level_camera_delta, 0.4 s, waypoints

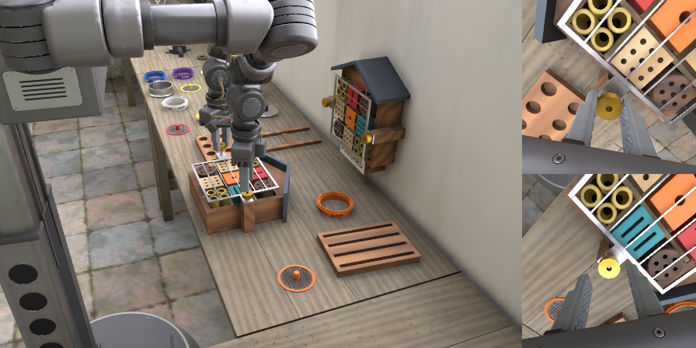R -35 635 960, 0 100 0, 17 0 98, 40. L -113 656 1179, 0 100 0, -65 0 -76, 26. Base. Camera 1585, 0 54 84, 100 0 0

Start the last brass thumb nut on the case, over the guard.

R500500500 L500509500500500500474 B500500500
